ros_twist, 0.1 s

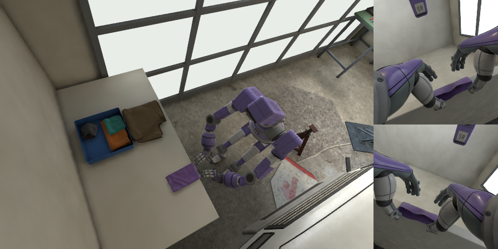R 520 -63 -11, 98 17 12, -12 2 99, 60, tips 15 9 125, 21 85 126, 4 84 125, -13 85 122. L 531 18 -13, 89 -45 11, 12 -1 -99, 64, tips 15 -8 124, 21 -86 126, 4 -86 125, -13 -87 122. Base. Camera 1024 151 1469, -37 -31 -87, -81 56 15

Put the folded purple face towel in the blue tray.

right_twist: {linear: {x: 0.050, y: -0.010, z: 0.002}, angular: {x: 0.00, y: 0.00, z: 0.00}}
right_gripper: {position: 0.061}
right_thumb: {thumb_x: 0.000, thumb_y: 0.000, thumb_z: 0.000}
right_index: {index_x: 0.000, index_y: 0.000, index_z: 0.000}
right_middle: {middle_x: 0.000, middle_y: 0.000, middle_z: 0.000}
right_ring: {ring_x: 0.000, ring_y: 0.000, ring_z: 0.000}
left_twist: {linear: {x: 0.051, y: -0.007, z: 0.004}, angular: {x: 0.00, y: 0.00, z: 0.00}}
left_gripper: {position: 0.064}
left_thumb: {thumb_x: 0.000, thumb_y: 0.000, thumb_z: 0.000}
left_index: {index_x: 0.000, index_y: 0.000, index_z: 0.000}
left_middle: {middle_x: 0.000, middle_y: 0.000, middle_z: 0.000}
left_ring: {ring_x: 0.000, ring_y: 0.000, ring_z: 0.000}
cmd_vel: {linear: {x: 0.000, y: 0.000}, angular: {z: 0.00}}
